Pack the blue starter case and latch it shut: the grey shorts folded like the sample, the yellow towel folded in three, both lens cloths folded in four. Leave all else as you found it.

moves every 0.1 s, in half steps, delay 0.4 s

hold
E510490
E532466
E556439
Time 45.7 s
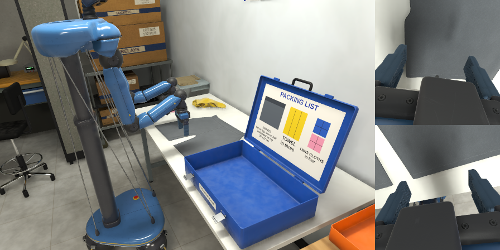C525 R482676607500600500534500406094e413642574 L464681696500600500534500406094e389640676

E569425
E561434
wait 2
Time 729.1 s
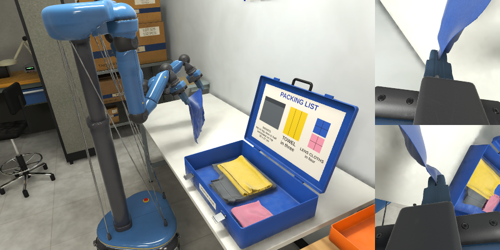C525 R489633616547588494580455461002e427624561 L515633675546588494419545538002e417619666

R492502503 L490500505
R497502503500498500500
hold
L500500500
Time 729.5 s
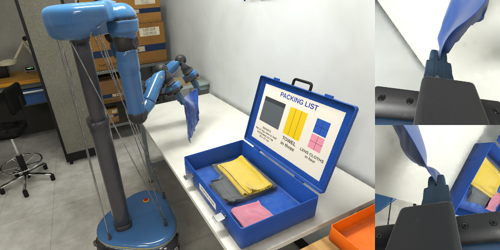C525 R483634618547588494580455461002e426624560 L509634678546588494419545538002e413620667

hold
hold
hold
hold
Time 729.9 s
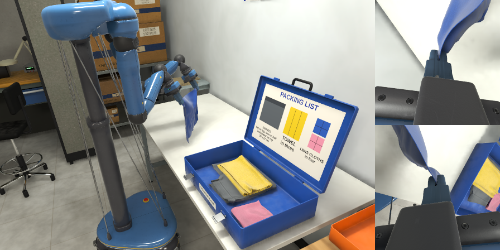C525 R483634619547588495581455462002e426624560 L508634678546588494419545538002e413620667

hold
hold
hold
hold
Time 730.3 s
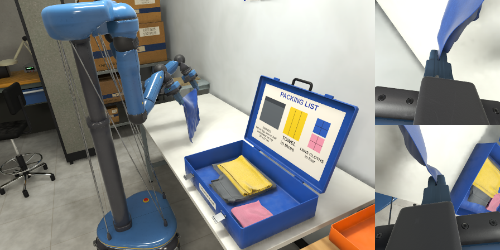C525 R483634619547588495581455462002e426624560 L508634678546588494419545538002e413620667

hold
hold
hold
hold
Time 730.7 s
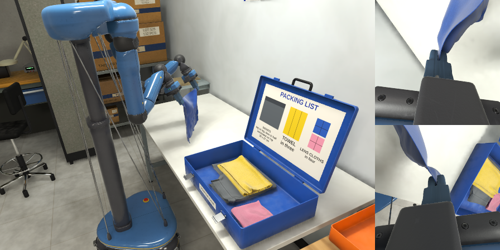C525 R483634619547588495581455462002e426624560 L508634678546588494419545538002e413620667

hold
hold
hold
R501500498 L503502499
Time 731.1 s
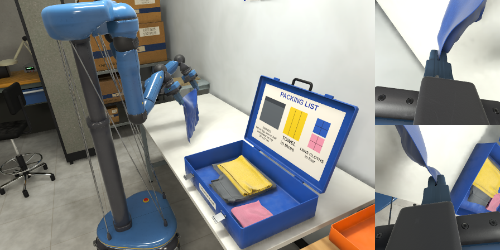C525 R483634619547588495581455462002e426624560 L508634678546588494419545538002e413620667

R503504497499502502500 L505506498
R507510494 L510512497499500502500
R512514492499500502500 L514516497
R516518491500500504500 L517520494499500502500
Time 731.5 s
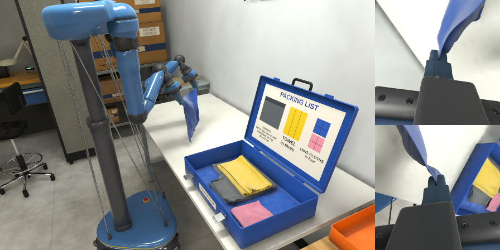C525 R483634619547588495581455462002e426624560 L508634678546588494419545538002e413620667

R519520490500502504500 L520522493501502503500
R519520488 L523522491501502503500
R522520487499500502500 L523520490499500502500
R521520489 L523520490
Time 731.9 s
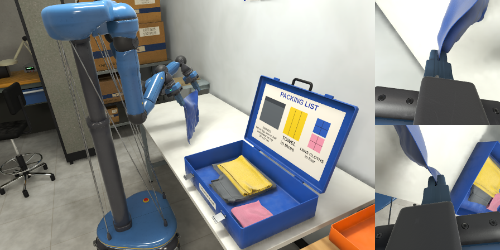C525 R484636617545589494581456462002e426624559 L510636678545589494419544538002e414620667

R523520490 L523520490501500503500
R523520490502500501500 L521520489
R523522490501500503500 L521520489
R521522489 L523520490
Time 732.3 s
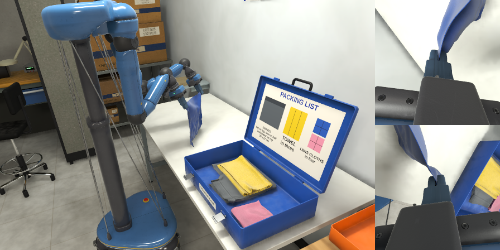C525 R490642615542590494582459461002e425624558 L516642675543590494418542539002e418618667

R521520491 L523520491499500502500
R518520492500500500500 L518520492
R515516493 L516516491
R511510493 L511512493
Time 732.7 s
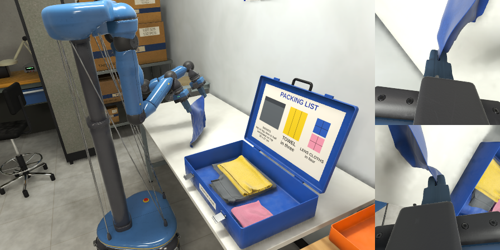C525 R495647612541591494583460461002e425624558 L521647673542591494417541539002e421617666

R508506497502500501500 L505506498502498501500
L503502499
R500500500500500500500
hold
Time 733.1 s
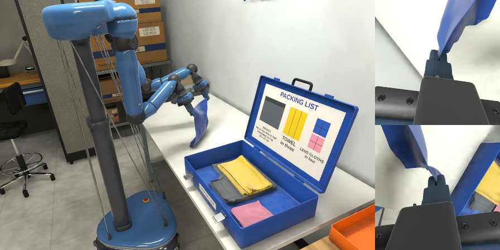C525 R498651611541591494583460461002e424624558 L525651671541591494417540539002e424616666

hold
hold
hold
hold
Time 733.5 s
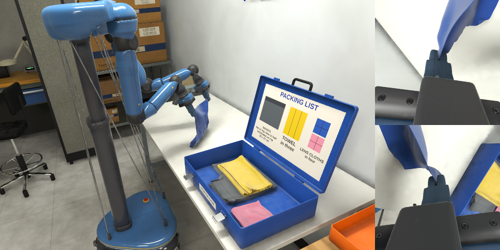C525 R500651610540591494583461461002e424624558 L526652671541591495417539539002e425616665

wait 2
R503496499 L501496498
R505492498 L505490498
R513484494 L512482496
R520478493 L517478494498502499500
R523472491499500497500 L521472489
R523468490 L523468490
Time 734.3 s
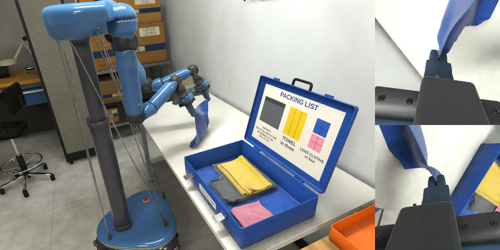C525 R500651610540591494583461461002e425624559 L526651671541591495417539539002e425616665

R525466490 L525464490501500498500
R526466488499500497500 L523464490
R523464490 L524464488499500497500
R521466489 L523466490
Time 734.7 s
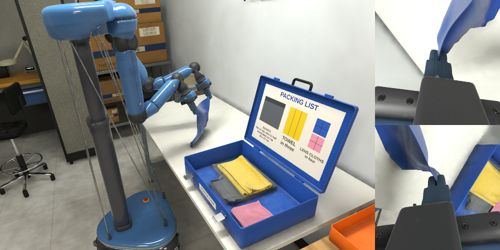C525 R503647609541591494583460461002e426624561 L530647670541591494417540539002e429614665

R521470491 L521468491
R518474492499500497500 L518472492501500498500
R512480496 L511482493
R508488497 L506488496
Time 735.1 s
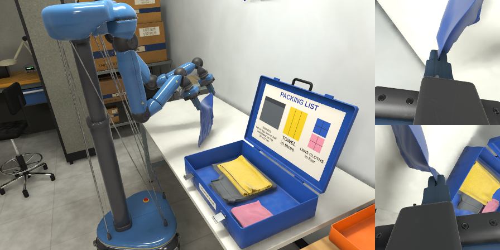C525 R510638606542590494583459461002e432624565 L536638667542590494418541539002e436610665

R503494497 L503494499
hold
hold
hold
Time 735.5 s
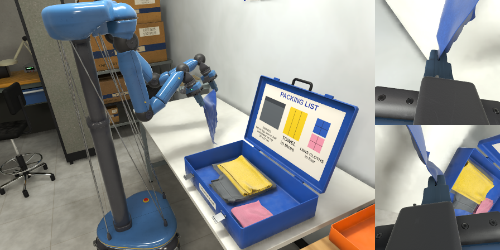C525 R513633605543590494582458462002e435623567 L539633665543590494418542539002e439608664

hold
hold
hold
hold
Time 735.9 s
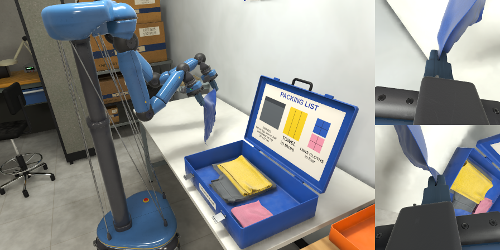C525 R513633605543590494582458462002e435623567 L539633665543590494418542539002e439608664

hold
hold
hold
hold
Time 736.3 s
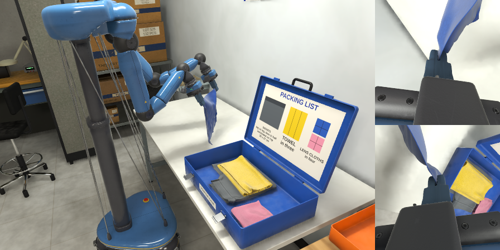C525 R513633605543590494582458462002e435623567 L540633665543590494418542539002e439608664

hold
hold
hold
hold
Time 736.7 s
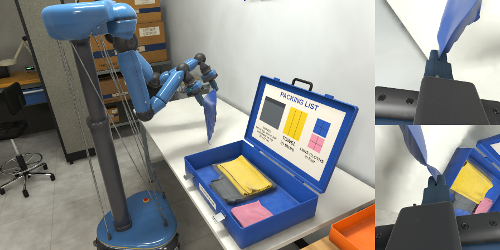C525 R513633605543590494582458462002e435623567 L539633665543590494418542539002e439608664

hold
hold
hold
hold
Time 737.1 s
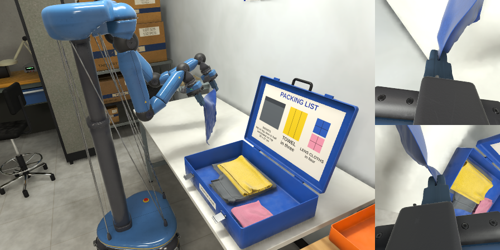C525 R513633605543590494582458462002e435623567 L539633665543590494418542539002e439608664

hold
hold
hold
hold
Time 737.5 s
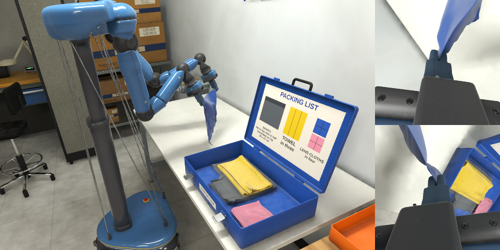C525 R513633605543590494582458462002e435623567 L539633665543590494418542539002e439608664

hold
hold
R495502502 L497502501
R492506503502500501500 L492506503
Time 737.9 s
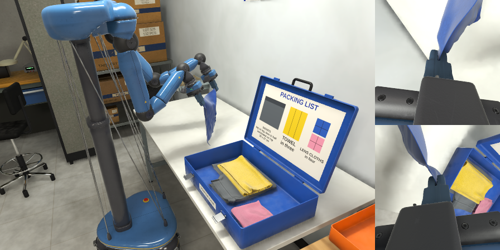C525 R513633605543590494582458462002e435623567 L539633665543590494418542539002e439608664

R487514506 L485512505500498500500
R480520507 L480518507
R472522511501500503500 L475522510499500502500
R469522514 L470524512
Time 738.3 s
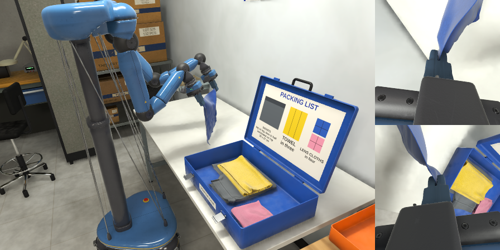C525 R513633605543590494582458462002e434623567 L539633666543590494418542539002e439608665

R469524514501500503500 L469522514501500503500
R466522515500500504500 L466522515500498504500
R465520514500500504500 L466522517500498504500
R465518514500500504500 L466520515500500504500
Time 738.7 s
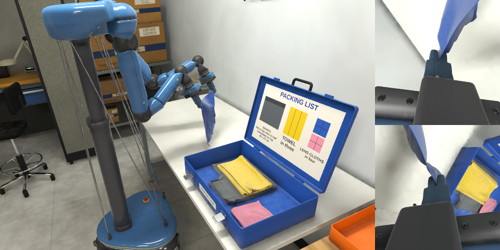C525 R509637607542591495583459461002e431624565 L535637667542590494417541538002e435610665

R466516517500500504500 L465518514500500504500
R464518516500500504500 L464516516500500504500
R464518516502500505500 L462518516500500504500
R464516516502500505500 L465516514500500504500
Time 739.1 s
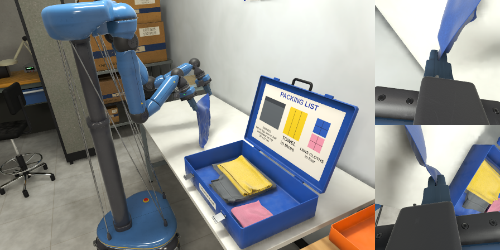C525 R502642610540592495584461461002e428624562 L528642670540591495416539538002e429614666

R466512515500500504500 L469514514500500504500
R472510513500500504500 L472510513500500504500
R482508508 L479508509
R490504505 L487504506501500503500
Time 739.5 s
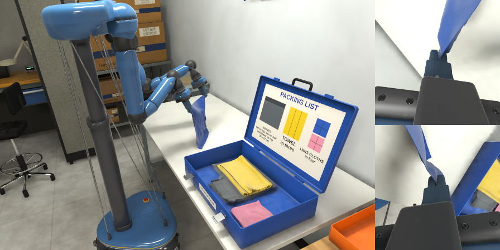C525 R494646614537593495585464461002e426624560 L520646674537593495415536538002e423617666

R495502502
hold
hold
R500498500
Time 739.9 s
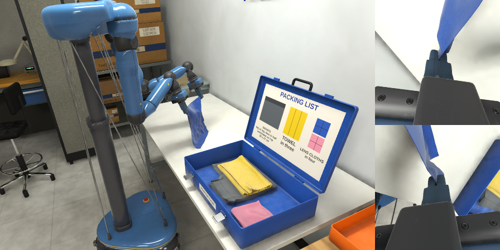C525 R487649616534594496586467461002e425624558 L514649676535594495414534538002e418618667

L500500500
hold
hold
hold
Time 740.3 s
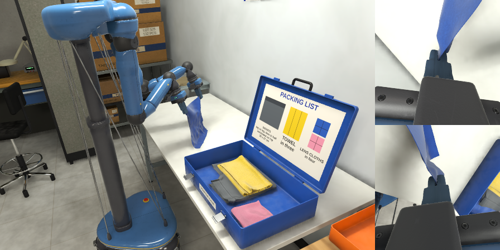C525 R487649616534594496586467461002e425624558 L513649677534594495414533539002e418618667

R500498500
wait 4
R495502502 L497502501
R492506503501500503500 L492504503
R485512505500500504500 L485510505501500503500
R480516507500500504500 L479516509500500504500
R475520510500500506500 L474520512500500506500
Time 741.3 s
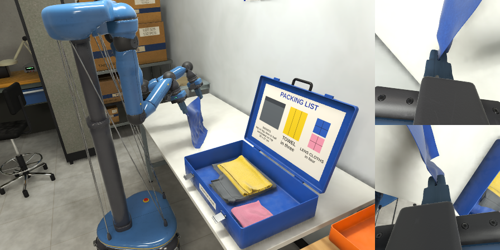C525 R487649617534594496586467461002e425624558 L513649677534594495414533539002e418618667

R472522511502500507500 L472522513502500507500
R470524512502500507500 L472524513502500507500
R470526512502500507500 L472524513502500507500
R470526510501500509500 L472524513502500507500
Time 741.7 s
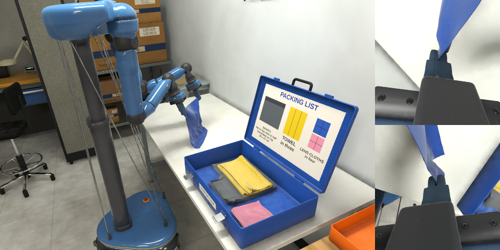C525 R483652618532595496587470461002e424624557 L510652678532595496413531539002e416619667

R472526511501500509500 L472524513502500507500
R472524513502500507500 L472526511502500507500
R472524513502500507500 L472526511502500507500
R476522512502500507500 L474524512500500506500
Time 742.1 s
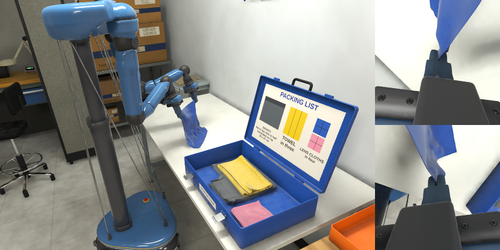C525 R476658621526597497588475460002e424624556 L503658681526596497412525539002e411620667

R479520509502500507500 L479520509500500506500
R485514507 L487514506
R492508503 L492508503501500503500
R497504501 L495504502
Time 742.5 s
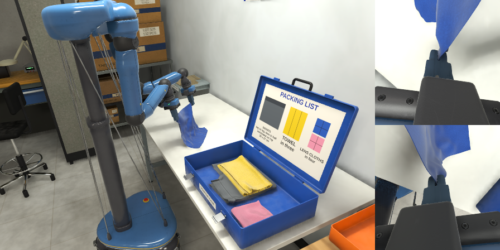C525 R470663624521598497590480460002e424624555 L497663684521598497410521539002e408621667

hold
R498500499499500502500
hold
hold
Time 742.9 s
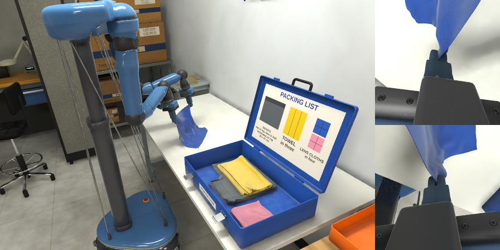C525 R468666624519598498590482460002e424624555 L495666685519598497410519539002e407622666

hold
R503502499 L496502499
R503508497499496502500 L492508499499496502500
R505518493500492504500 L488518498498492506500
R509524488500492506500 L488526498499492508500
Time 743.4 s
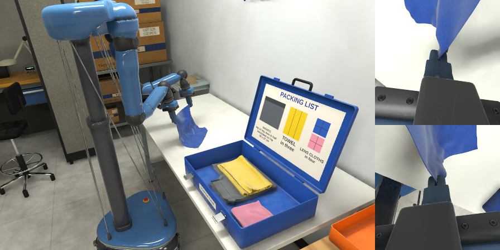C525 R468666624518598497590482460002e424624555 L494666685519598497410519539002e407622666

R513530488499492508500 L494530498499492508500
R515534489499494508500 L503532497499494508500
R521534491501496509500 L515534493501496509500
R524532492501498509500 L523534490503498510500
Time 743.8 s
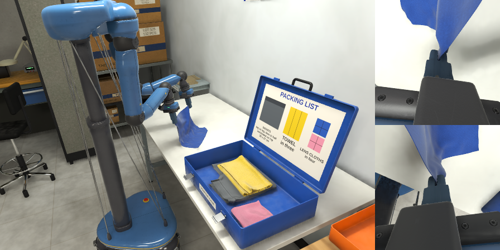C525 R469669623515599498592485464002e423624554 L492670684516599497408515535002e406622666

R526530493502500507500 L527530491502500507500
R527530491502500505500 L527528491500500504500
R526530488502500505500 L527528491502500505500
R526528488502500505500 L528526489502500505500
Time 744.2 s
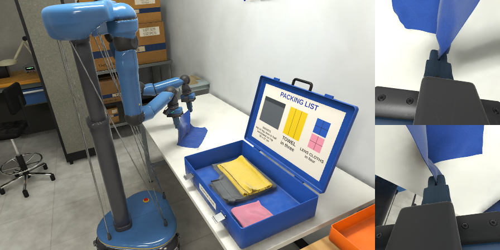C525 R473676621509600498594490468002e423624555 L494676683510600498406510532002e410621667

R527522491500500504500 L528522489500500504500
R524518492500500504500 L523520491500500504500
R517514496 L517514496
R510508497 L510506497
